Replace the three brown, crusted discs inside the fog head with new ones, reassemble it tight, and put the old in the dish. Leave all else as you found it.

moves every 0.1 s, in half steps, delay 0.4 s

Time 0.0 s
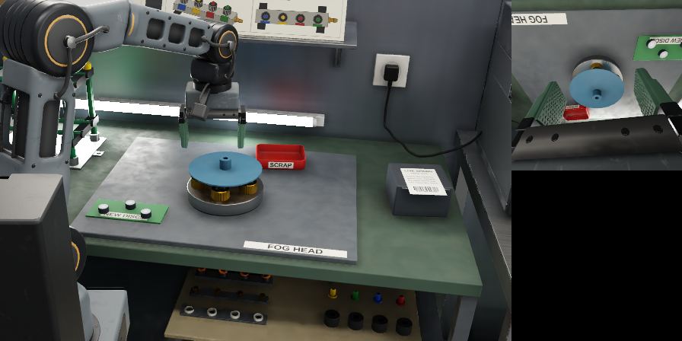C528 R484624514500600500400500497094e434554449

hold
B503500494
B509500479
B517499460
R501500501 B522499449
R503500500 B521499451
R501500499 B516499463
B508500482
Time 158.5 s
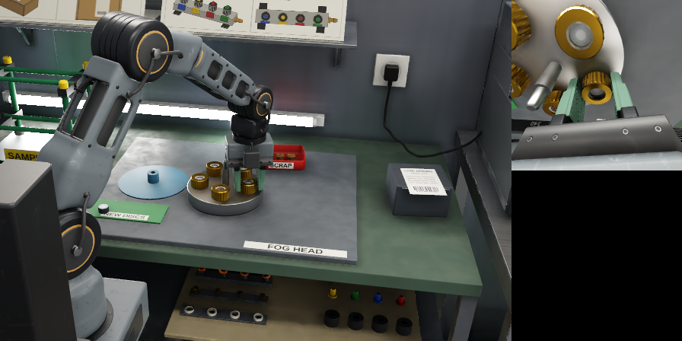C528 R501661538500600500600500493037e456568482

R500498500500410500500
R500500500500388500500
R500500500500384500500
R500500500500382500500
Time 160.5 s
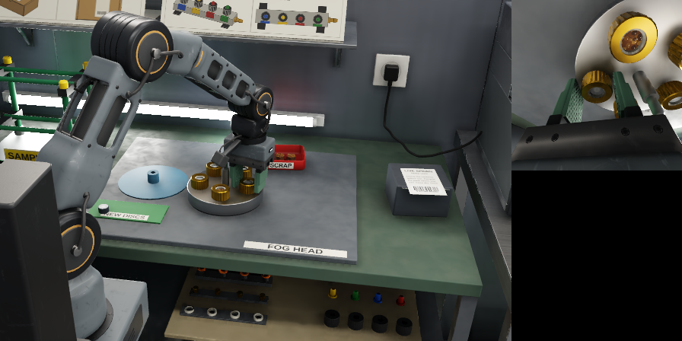C528 R502661538500600500409500541037e456567482

R500500500500542500500
R500500500500584500500
R500500500500598500500
R500500500500598500500
R500500500500598500500
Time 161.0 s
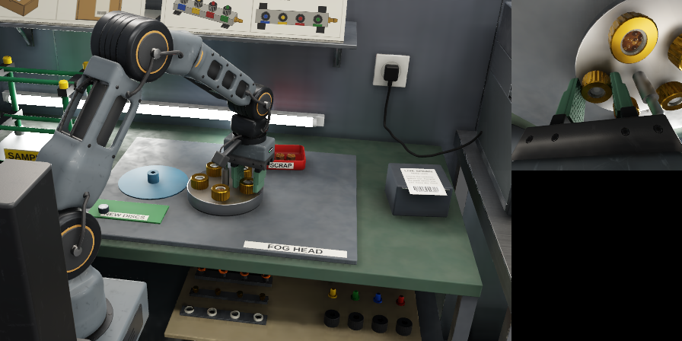C528 R502661538500600500411500545037e456567482

R500500500500598500500
R500500500500598500500
R500500500500594500500
R500500500500568500500
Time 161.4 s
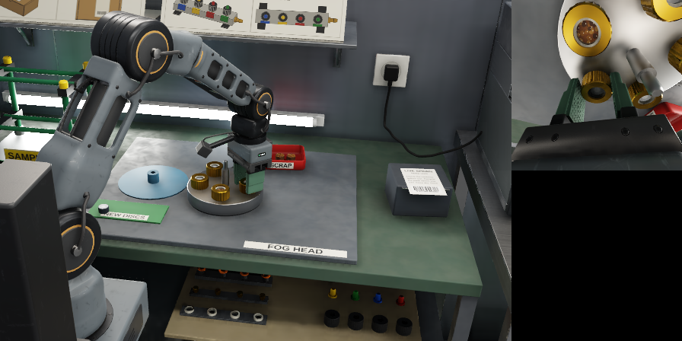C528 R502661538500600500464500593037e456567482

R500500500500540500500
R500500500500528500500
R499500501500526500500
R499500501500526500500
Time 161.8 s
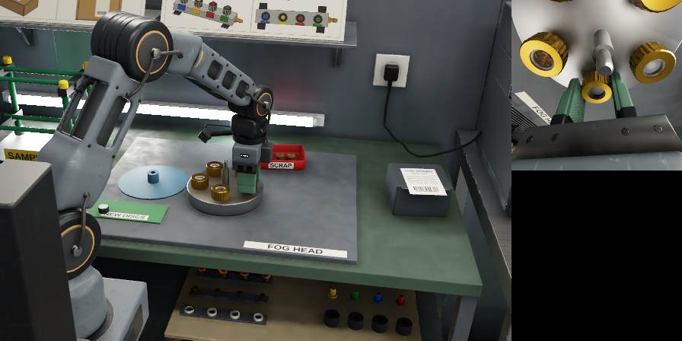C528 R502661538500600500533500594037e455567482

R499500501500528500500
R500500500500528500500
R501500501500526500500
R501500499500526500500
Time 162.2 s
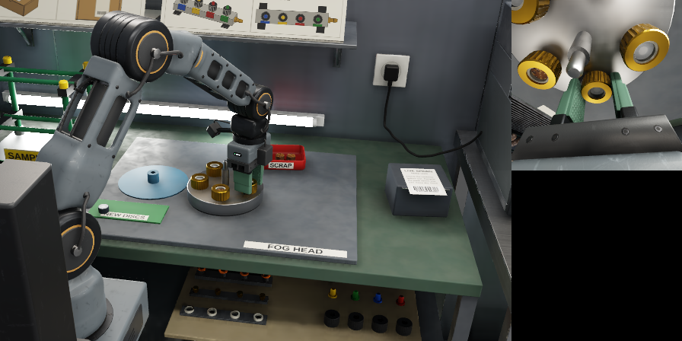C528 R502661538500600500553500585037e455567482

R500500500500526500500
R500500500500522500500
R500500500500492500500
hold
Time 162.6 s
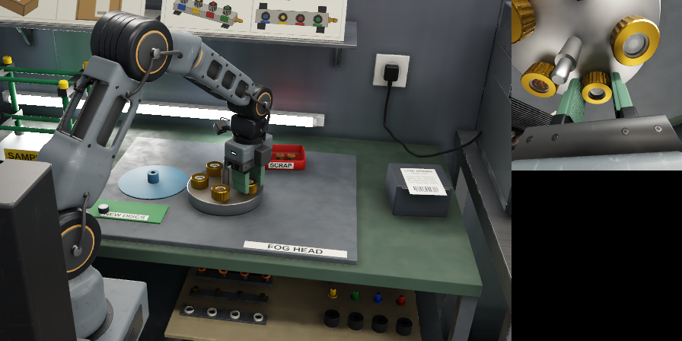C528 R501661538500600500568500573036e455567482

hold
hold
hold
R500500500500496500511
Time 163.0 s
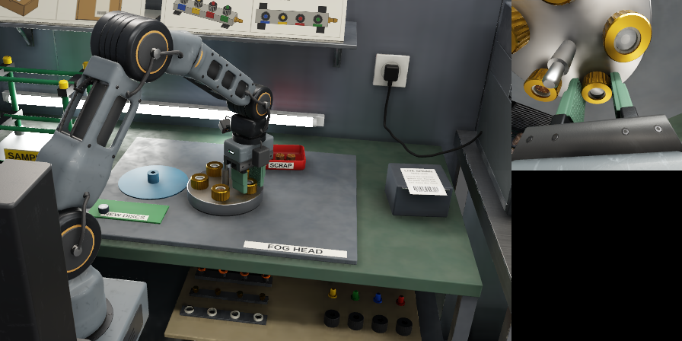C528 R501661538500600500572500570036e455567482

hold
hold
hold
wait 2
R500492500
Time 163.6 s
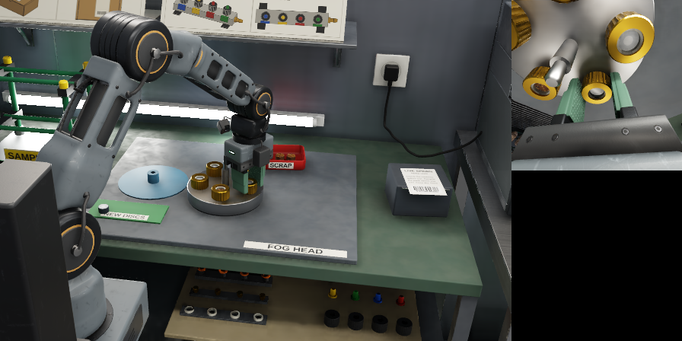C528 R501661538500600500571500571045e455567482

R500478500
R500470500500502500500
R499470499500504500500
R493480496500520500500
R481490491500552500500
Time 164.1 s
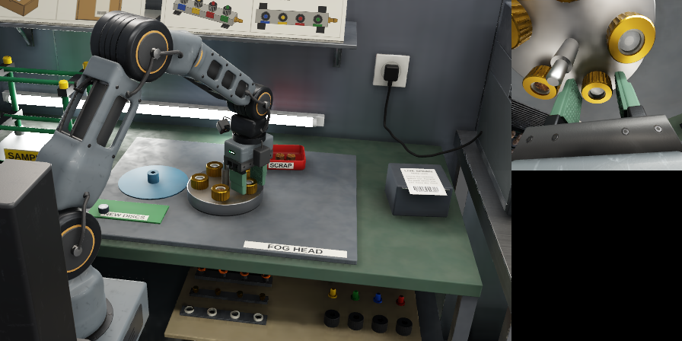C528 R501660538500600500570500571047e455567481

R466498484500580500500
R453500475500596500500
R450500472500602500500
R455500476501598499500
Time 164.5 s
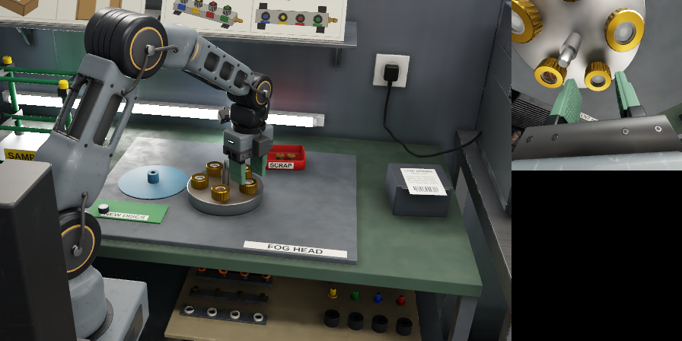C528 R500654538500600500579500562047e452565479

R466500484500578500500
R484500491500546500500
R494500498500520500500
hold
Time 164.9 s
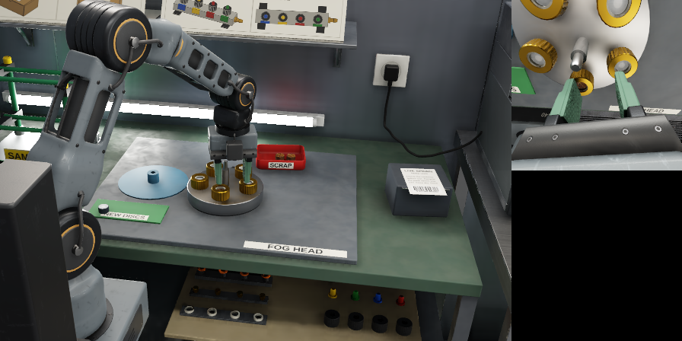C528 R490654532500600500600500495047e446560473

R499500499500502500500
hold
hold
hold
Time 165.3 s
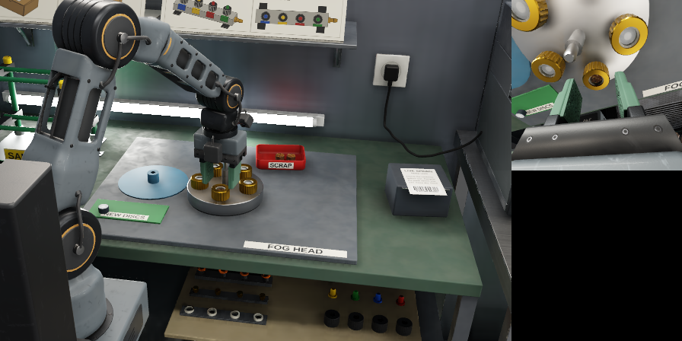C528 R487654531501600500594500465047e445559472

hold
R501502501
hold
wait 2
R500510500
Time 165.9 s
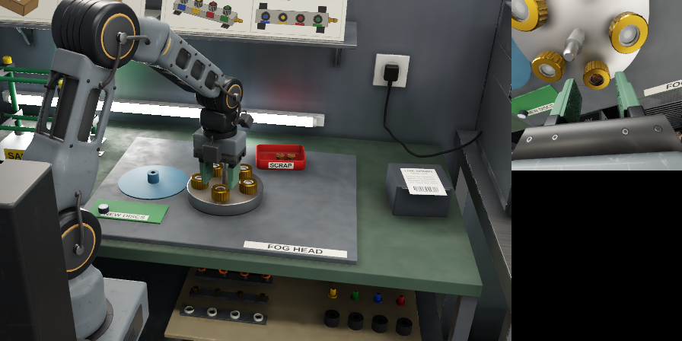C528 R487654530501600500593500464047e445559472

R500520500500500503500
R500524500
R500524500500500500500
R499518499
R500510500
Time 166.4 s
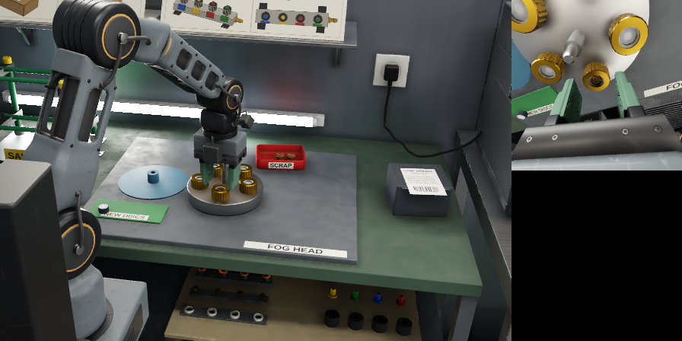C528 R487656530500600500593500464047e446560473

R500504500
R500502500
R500500500500500500479
R500500500
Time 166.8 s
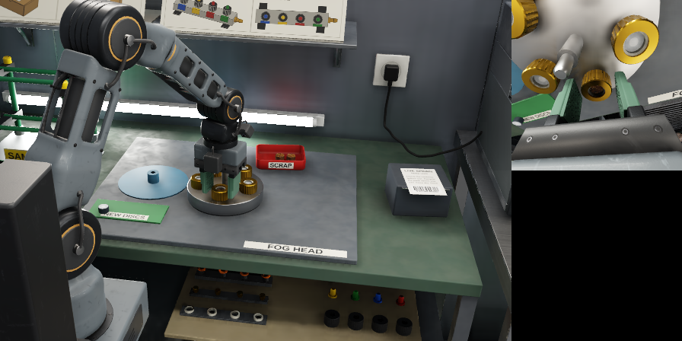C528 R487661530500600500593500464047e447561474

hold
hold
hold
hold
hold
